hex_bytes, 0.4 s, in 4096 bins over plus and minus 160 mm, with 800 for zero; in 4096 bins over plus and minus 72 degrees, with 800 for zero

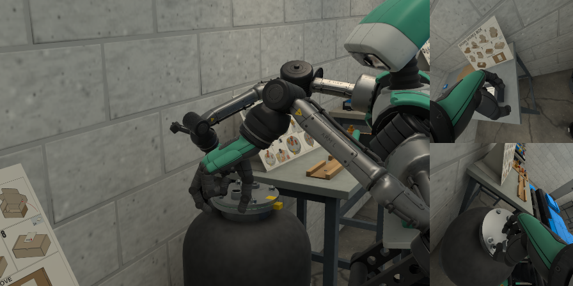R 0 493 1419, 1 100 0, 66 -1 75, 14, tips 18 26 106, 17 68 108, 6 44 75, -10 40 66, -21 39 59. L 8 336 834, 1 100 1, 99 -1 -16, 44, tips 15 -17 125, 24 -76 125, 6 -77 125, -10 -40 66, -22 -39 60. Base. Camera 567, -1 26 97, 100 3 0

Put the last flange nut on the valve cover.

7D27DC81E7FD7F7D2FDA18008008008008008008008008008008008008008008008008008008008008008A4800800800800800800800800800800800800800800800800800800
